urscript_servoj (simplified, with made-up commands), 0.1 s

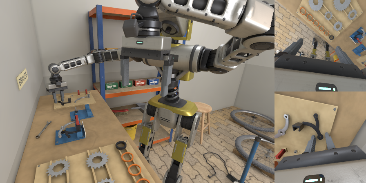R joints 27 80 -37 68 86 -77 -101, 357 -612 880, 1 0 -100, 100 -9 1, 32. L joints 114 26 -93 80 -69 101 -124, 476 111 1167, 0 0 -100, 0 -100 0, 110. Torso joints 448. Base. Camera 785 310 1283, -77 -54 -34, -59 81 4
right: servoj([0.4626, 1.3991, -0.6420, 1.1840, 1.4940, -1.3478, -1.7704])
right: rq_move(181)
left: servoj([1.9980, 0.4492, -1.6309, 1.3997, -1.2102, 1.7581, -2.1673])
left: rq_move(0)
set_torso([0.448])
set_base([0.000, 0.000, 0.0000])

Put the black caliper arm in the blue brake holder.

right: servoj([0.4687, 1.3962, -0.6407, 1.1791, 1.4903, -1.3537, -1.7733])
right: rq_move(255)
set_base([0.000, 0.000, 0.0001])
